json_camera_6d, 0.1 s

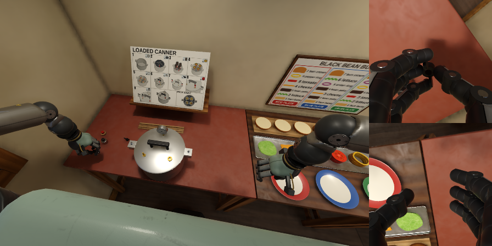R 340 209 570, 0 59 81, -98 -18 13, 45, tips 0 -30 145, 23 32 147, 0 32 147, -23 33 147. L -480 147 748, 2 59 81, -82 47 -32, 11, tips 0 13 144, 23 -6 146, 0 -16 146, -23 -3 146. Base. Camera 1590, 0 -60 -80
{"right": {"position": [0.340, 0.209, 0.570], "rotation": [-0.216, 0.786, -0.579, -0.976, -0.175, 0.126], "gripper": 0.045, "thumb": [0.000, -0.030, 0.145], "index": [0.023, 0.032, 0.147], "middle": [0.000, 0.032, 0.147], "ring": [-0.023, 0.033, 0.147]}, "left": {"position": [-0.480, 0.147, 0.748], "rotation": [0.565, 0.660, -0.495, -0.825, 0.467, -0.320], "gripper": 0.011, "thumb": [0.000, 0.013, 0.144], "index": [0.023, -0.006, 0.146], "middle": [0.000, -0.016, 0.146], "ring": [-0.023, -0.003, 0.146]}, "base": [0.000, 0.000, 0.000]}

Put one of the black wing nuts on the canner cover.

{"right": {"position": [0.340, 0.209, 0.571], "rotation": [-0.216, 0.786, -0.579, -0.976, -0.176, 0.125], "gripper": 0.045, "thumb": [0.000, -0.030, 0.145], "index": [0.023, 0.033, 0.147], "middle": [0.000, 0.032, 0.146], "ring": [-0.023, 0.033, 0.147]}, "left": {"position": [-0.426, 0.122, 0.729], "rotation": [0.642, 0.609, -0.466, -0.767, 0.524, -0.370], "gripper": 0.000, "thumb": [0.000, 0.004, 0.140], "index": [0.023, -0.003, 0.144], "middle": [0.000, -0.007, 0.143], "ring": [-0.023, 0.001, 0.144]}, "base": [0.000, 0.000, 0.000]}
